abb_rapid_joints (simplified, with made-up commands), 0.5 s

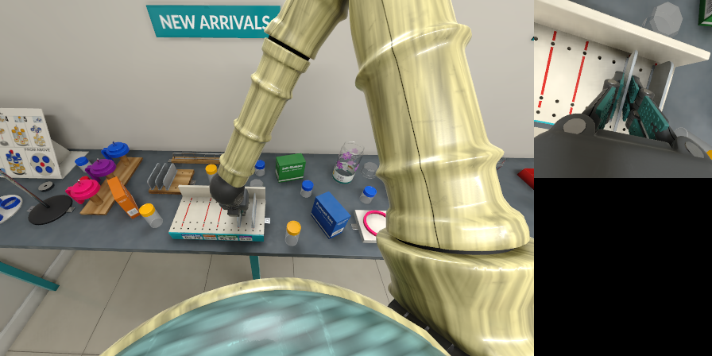R joints 133 4 34 134 -108 -41 -39, 555 -38 77, 35 -11 -93, -30 -95 0, 11. Torso joints 653. Base. Camera 127 -21 682, 66 -18 -73, -26 -96 0
MoveAbsJ [133.2,4.4,33.7,133.5,-108.3,-41.4,-38.9], v10, fine, tool0;
g_MoveTo 10.7;
Set_torso [653.5];
Set_base [0.0,0.0,0.0];

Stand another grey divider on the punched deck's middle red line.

MoveAbsJ [135.2,4.7,34.0,134.0,-105.9,-40.8,-40.7], v30, fine, tool0;
g_MoveTo 15.0;
Set_base [0.2,0.0,0.0];
